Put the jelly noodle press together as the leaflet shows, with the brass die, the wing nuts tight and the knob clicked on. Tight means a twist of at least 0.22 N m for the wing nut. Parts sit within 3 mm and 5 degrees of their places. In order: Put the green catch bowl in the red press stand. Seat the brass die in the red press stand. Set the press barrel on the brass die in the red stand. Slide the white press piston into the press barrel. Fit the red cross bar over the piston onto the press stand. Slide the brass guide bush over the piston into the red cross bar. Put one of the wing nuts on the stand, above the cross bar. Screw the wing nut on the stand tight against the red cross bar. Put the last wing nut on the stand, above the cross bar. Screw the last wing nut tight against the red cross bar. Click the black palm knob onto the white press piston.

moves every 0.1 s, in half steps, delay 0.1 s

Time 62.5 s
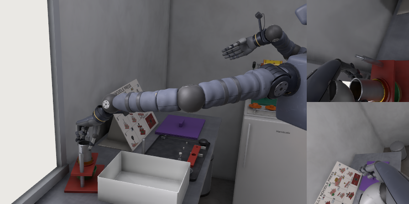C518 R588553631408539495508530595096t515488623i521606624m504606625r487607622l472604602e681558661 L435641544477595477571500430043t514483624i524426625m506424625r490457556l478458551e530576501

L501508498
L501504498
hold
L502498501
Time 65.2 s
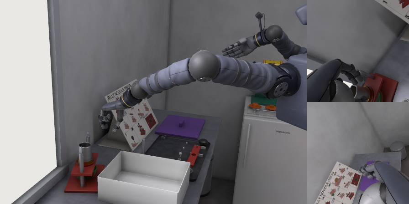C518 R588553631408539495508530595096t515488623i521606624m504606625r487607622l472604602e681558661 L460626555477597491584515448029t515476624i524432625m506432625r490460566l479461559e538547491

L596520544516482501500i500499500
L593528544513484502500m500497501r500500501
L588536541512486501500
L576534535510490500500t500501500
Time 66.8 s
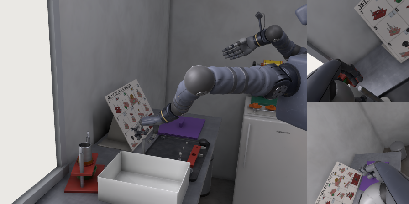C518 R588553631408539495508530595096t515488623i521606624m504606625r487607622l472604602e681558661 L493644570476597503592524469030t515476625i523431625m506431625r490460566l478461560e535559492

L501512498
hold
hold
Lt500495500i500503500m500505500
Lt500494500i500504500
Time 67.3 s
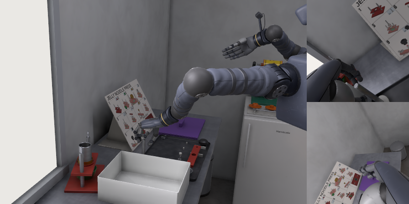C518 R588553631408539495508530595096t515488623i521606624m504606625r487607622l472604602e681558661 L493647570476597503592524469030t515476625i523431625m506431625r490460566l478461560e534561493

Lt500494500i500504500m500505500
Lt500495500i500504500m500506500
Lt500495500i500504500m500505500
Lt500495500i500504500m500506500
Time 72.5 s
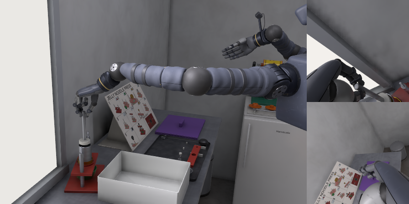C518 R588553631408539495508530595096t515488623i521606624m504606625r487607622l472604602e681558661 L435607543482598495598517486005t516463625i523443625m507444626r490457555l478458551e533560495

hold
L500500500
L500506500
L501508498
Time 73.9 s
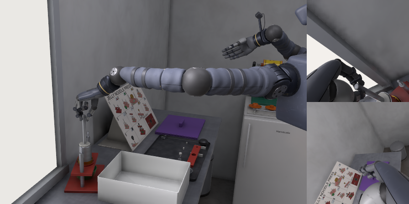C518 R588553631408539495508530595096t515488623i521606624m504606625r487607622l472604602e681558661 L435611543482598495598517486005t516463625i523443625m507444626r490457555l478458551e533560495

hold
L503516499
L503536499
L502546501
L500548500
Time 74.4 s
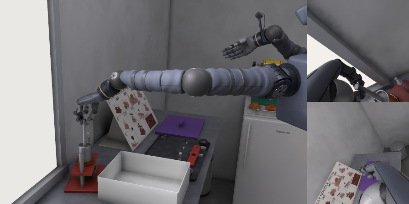C518 R588553631408539495508530595096t515488623i521606624m504606625r487607622l472604602e681558661 L435616543482598495598517486005t516463625i523443625m507444626r490457555l478458551e533561495

L500548500
L500542500
L502530501t497483493
L502516501
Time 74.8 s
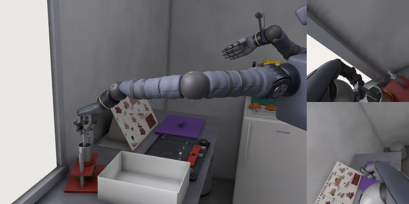C518 R588553631408539495508530595096t515488623i521606624m504606625r487607622l472604602e681558661 L435626543482598495598517486005t516463625i523443625m507444626r490457555l478458551e532564497

L503504499
L503500499
hold
hold
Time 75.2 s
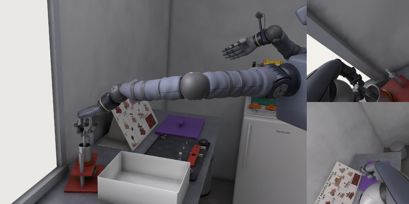C518 R588553631408538495508530595096t515488623i521606624m504606625r487607622l472604602e681558661 L435628543482598495597517486005t515463624i523443625m507444626r490457555l478458551e532565497

L500502500t499487496i499505498m499507497
Lt500495499i500502500m500502499
Lt500501500i500499500m500499500
Lt500502500i500498500m500498500
Lt500503500i500496500m500497500
Lt500504500i500496500m500496500
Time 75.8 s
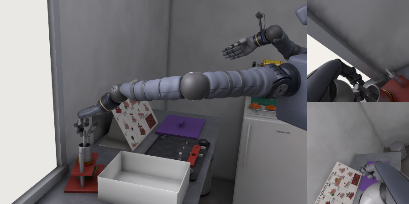C518 R588553631408538495508530595096t515488623i521606624m504606625r487607622l472604602e681558661 L435628543482598495597517486009t515465625i524441625m507442626r490457555l478458551e532565497

Lt500508499i500491500m500490499r500502504l500502504
Lt500506499i500495500m500492499l500501503
Lt500504500m500495499r500502507l501502506
Ll501500503
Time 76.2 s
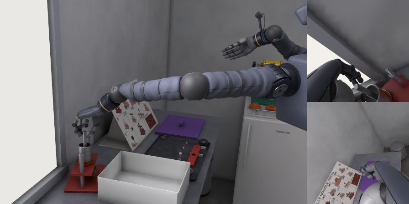C518 R588553631408539495508530595096t515488623i521606624m504606625r487607622l472604602e681558661 L435628543482598495598517486023t515472624i524434625m506434626r490458558l478460553e532565497

L500494500r500500502l500500503
L500472500m500501500r500500502l500500502
L506450502t500504500i500496500m500497500r500500502
L530444513503502502500t500511500i500488500m500489500
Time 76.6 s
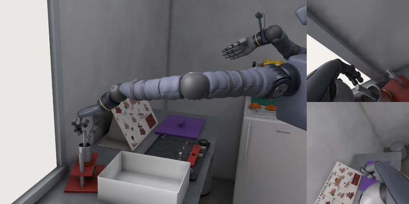C518 R588553631408539495508530595096t515488623i521606624m504606625r487607622l472604602e681558661 L435626543482598495598517486025t515473625i524434625m507433625r490459563l478460557e532564497

L556452524505504506500r500500502l500500501
L582476532505504511500
L597500539505506511500r500501501
L600512542506506509500
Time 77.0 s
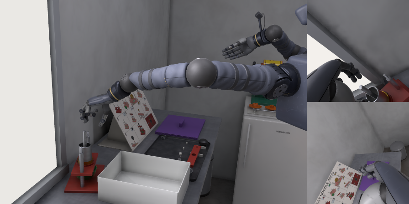C518 R588553631408539495508530595096t515488623i521606624m504606625r487607622l472604602e681558661 L446616547477597498596523485046t515483625i524422625m507422625r490459565l478460559e537551491

L597514542507506507500l501501501
L597518542508506506500
L596520541506506502500
L594526543503506499500
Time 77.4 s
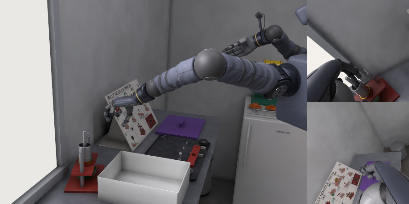C518 R588553631408539495508530595096t515488623i521606624m504606625r487607622l472604602e681558661 L467619557470595504594530482048t515484625i524422625m507422625r490460566l479461560e541545487

L592532543502506497500
L589538544503506492500
L586542541502506489500
L584546540500506486500
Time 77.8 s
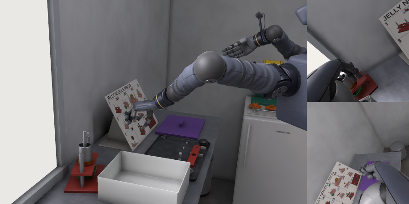C518 R588553631408539495508530595096t515488623i521606624m504606625r487607622l472604602e681558661 L487626566472596508593529478048t515484625i524422625m507422625r490460566l479461560e540548487

L581548541499506484500
L583550542499506484500
L583550542500504486500
L581548541500504486500
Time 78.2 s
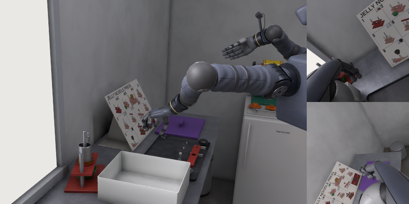C518 R588553631408539495508530595096t515488623i521606624m504606625r487607622l472604602e681558661 L506636575483598508595519474048t515484625i524422625m507422625r490460566l479461560e535557492

L581550541500506483500
L583550542500506483500
L581550541499506484500
L583550538499506487500
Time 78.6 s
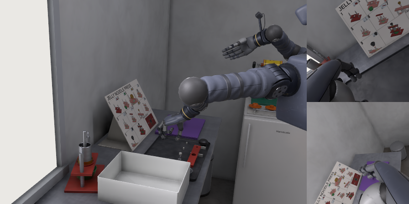C518 R588553631408539495508530595096t515488623i521606624m504606625r487607622l472604602e681558661 L525647584495599509595507471048t515484625i524422625m507422625r490460566l479461560e531572499

L584554533500504490500
L583554528500502493500
L577552521501502496500e508570542
L559540513
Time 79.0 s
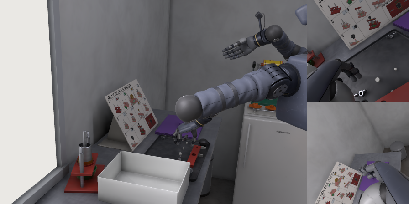C518 R588553631408539495508530595096t515488623i521606624m504606625r487607622l472604602e681558661 L543659591503600508595500468048t515484625i524422625m507422625r490460566l479461560e531590509

L536524508
L518512502
hold
hold
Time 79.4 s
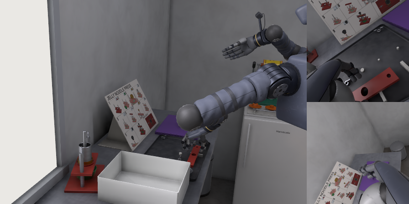C518 R588553631408539495508530595096t515488623i521606624m504606625r487607622l472604602e681558661 L553665593504600508594499467048t515484625i524422625m507422625r490460566l479461560e532598514

hold
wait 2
L499500502
hold
hold
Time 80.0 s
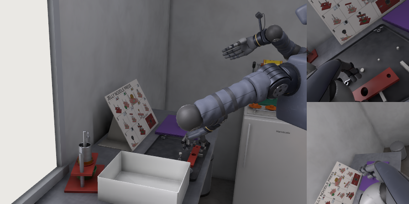C518 R588553631408539495508530595096t515488623i521606624m504606625r487607622l472604602e681558661 L552665593504600508594499467048t515484625i524422625m507422625r490460566l479461560e532598514

hold
L501516498
L501532498503500499500
L500532500
L500524500
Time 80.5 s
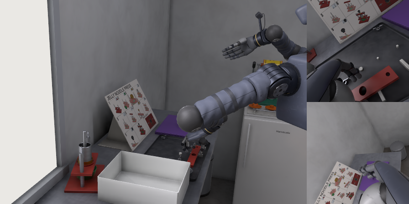C518 R588553631408539495508530595096t515488623i521606624m504606625r487607622l472604602e681558661 L552669593504599509594499467048t515484625i524422625m507422625r490460566l479461560e533599514

L500514500
hold
hold
Lt500495500i500504500m500504500
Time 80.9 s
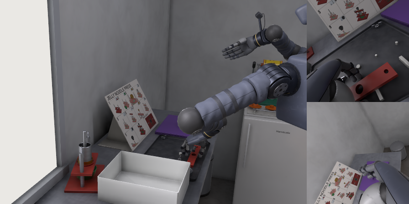C518 R588553631408539495508530595096t515488623i521606624m504606625r487607622l472604602e681558661 L552672593504599510594499467048t515484625i524422625m507422625r490460566l479461560e534601514

Li500505500m500505500
Lt500495500m500505500
Lt500495500i500505500m500505500
Lt500495500i500505500m500505500
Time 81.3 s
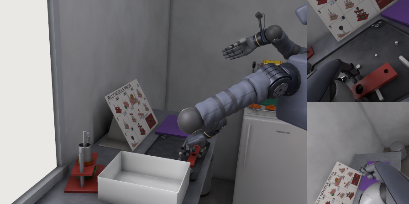C518 R588553631408539495508530595096t515488623i521606624m504606625r487607622l472604602e681558661 L552672593504599510594499467038t515480625i524427625m507427625r490460566l479461560e534601514

Lt500495500m500505500
Lt500495500i500505500m500505500
Lt500493498i500503499m500503499
Lt502480494i499509498m499508497r500499498l500500498
Lt503467488i498514496m499514494r500500497
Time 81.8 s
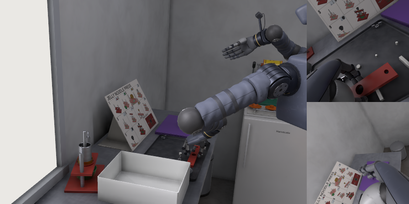C518 R588553631408539495508530595096t515488623i521606624m504606625r487607622l472604602e681558661 L552672593504599510594499467031t515476625i524431625m507431625r490460566l479461560e534601514

Lt504465486i498516495m499516493l501500497
Li498518495m499518493r500500497l501499497
Lr500500497
Lr500500497l500500498
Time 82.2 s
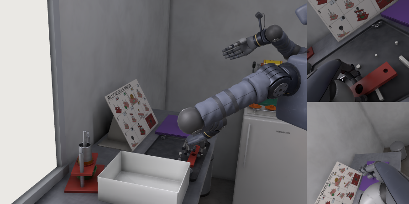C518 R588553631408539495508530595096t515488623i521606624m504606625r487607622l472604602e681558661 L552672593504599510594499467028t515474624i524431625m506431625r490460562l479461556e534601514

Lr500500497l500500498
L500494500
L498474499i498518494r500499497l500499498
L492448497
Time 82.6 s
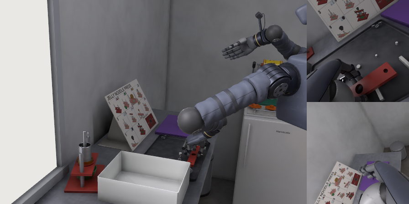C518 R588553631408539495508530595096t515488623i521606624m504606625r487607622l472604602e681558661 L552671593504599510594499467028t515474624i524431625m505431625r491460559l479460554e534601514

L473428494
L453418487499498502500t503467487r499499499l500499498
L439418480499496502500
L432422475498494499500
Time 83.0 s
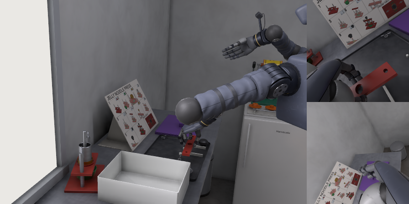C518 R588553631408538495508530595096t515488623i521606624m504606625r487607622l472604602e681558661 L545656591503600509595500468028t515474624i524431625m505431625r490459557l479459552e531590510

L425432471498494499500t503466487m500517493r500499499l500499499
L420440465499494502500
L417446462499492502500
L417448462497492501500
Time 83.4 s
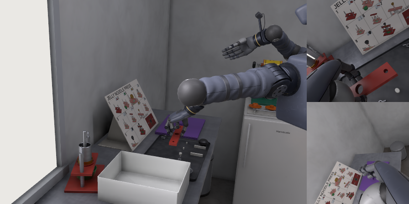C518 R588553631408539495507530595096t515488623i521606624m504606625r487607622l472604602e681558661 L528641584503600508596500473028t515474624i524431625m506431625r490458556l478458551e531571500

L415448461497492501500
L415450461499492502500e525448464
L416450460499492502500
L416452460497492501500
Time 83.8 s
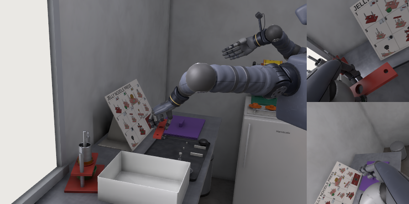C518 R588553631408539495508530595096t515488623i521606624m504606625r487607622l472604602e681558661 L509631576502600507598499479028t515474624i524431625m506431625r490458556l478458551e535556491

L413454460496492502500
L411460461498492503500
L409466460499492502500
L407472459497492501500
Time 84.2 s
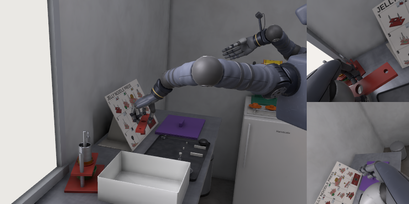C518 R588553631408539495508530595096t515488623i521606624m504606625r487607622l472604602e681558661 L489622567501600505599500484028t515474624i524431625m506431625r490458556l478458551e539550487

L407478459497492501500
L407486459499492502500
L406490457498492503500
L404496459498492503500
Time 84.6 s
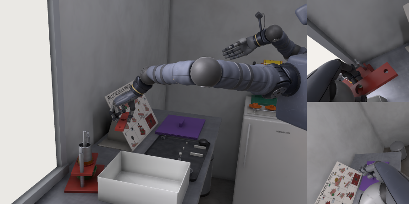C518 R588553631408539495508530595096t515488623i521606624m504606625r487607622l472604602e681558661 L468618558501600504600500490028t515474624i524431625m506431625r490458556l478458551e538551488

L404502459497492501500
L404504459497492501500
L406504460498492503500
L414502463498492503500
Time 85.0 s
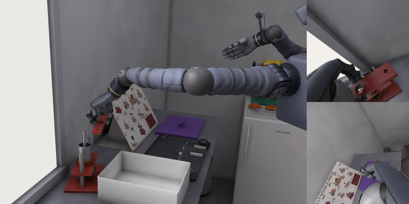C518 R588553631408539495508530595096t515488623i521606624m504606625r487607622l472604602e681558661 L447618549501600502600499496028t515474624i524431625m506431625r490458556l478458551e534560493

L437502472
L461502483499496502500
L483498493
L496496499
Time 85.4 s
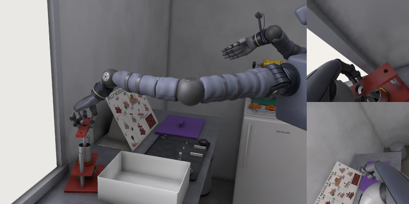C518 R588553631408539495508530595096t515488623i521606624m504606625r487607622l472604602e681558661 L435619544500600502600500500028t515474624i524431625m506431625r490458556l478458551e530570502

L502496501499500502500
hold
L500500500
L500510500499498502500
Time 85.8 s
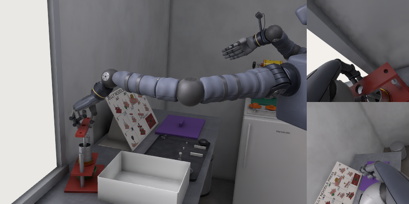C518 R588553631408539495508530595096t515488623i521606624m504606625r487607622l472604602e681558661 L434619544500600501600500500028t515474624i524431625m506431625r490458556l478458551e529571503

L502522501498496503500
L504532501
L503534499
L503528499
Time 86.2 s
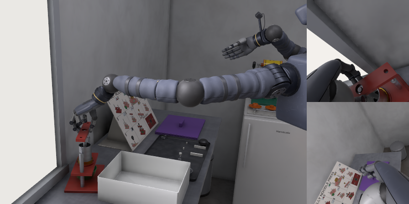C518 R588553631408539495508530595096t515488623i521606624m504606625r487607622l472604602e681558661 L435625544498600500600502501028t515474624i524431625m506431625r490458556l478458551e530572503

L502518501
L502508501
hold
hold
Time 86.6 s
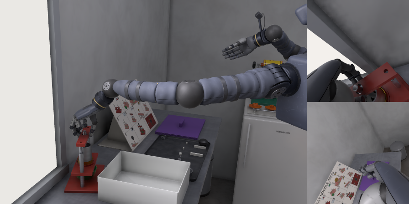C518 R588553631408539495508530595096t515488623i521606624m504606625r487607622l472604602e681558661 L434628544498600500600502502028t515474624i524431625m506431625r490458556l478458551e530573503

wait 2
L501502498
L501506498
L500508500
L502508501501500498500
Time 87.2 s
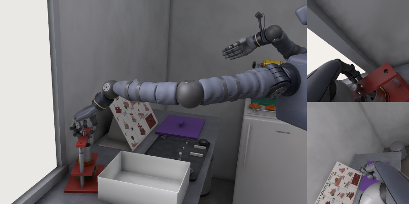C518 R588553631408539495508530595096t515488623i521606624m504606625r487607622l472604602e681558661 L434630543498600500600502502028t515474624i524431625m506431625r490458556l478458551e530573503

L503508499
L501508498
L501510498
L500510500
